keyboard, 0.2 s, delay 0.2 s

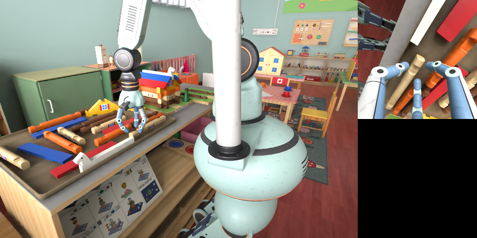R -167 333 691, 1 100 0, -85 1 52, 41, tips 0 -29 147, 24 14 147, -25 14 147. Base. Camera 1197, 0 40 92, 100 -1 0

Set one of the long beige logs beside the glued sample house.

> f6
